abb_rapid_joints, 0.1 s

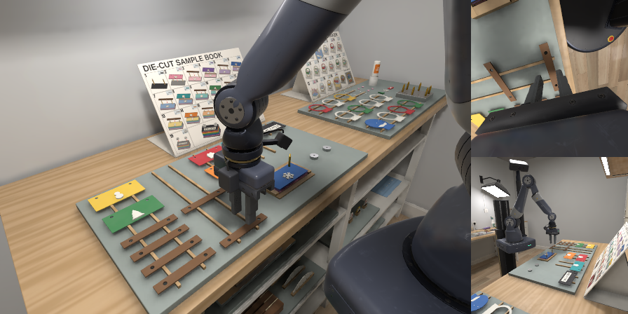R joints -43 33 110 -1 37 113, 319 241 66, 1 -1 -100, -93 -36 0, 29. Torso joints 499. Base. Camera -64 402 428, 81 -31 -50, -37 -93 -2
MoveAbsJ [-43.2,33.0,109.8,-0.8,37.0,112.8], vmax, fine, tool0;
g_MoveTo 29.1;
Set_torso [498.6];
Set_base [0.0,0.0,0.0];

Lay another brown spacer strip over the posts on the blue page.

MoveAbsJ [-45.6,33.9,109.5,-0.3,36.4,114.8], vmax, fine, tool0;
Set_base [-0.1,0.1,0.0];
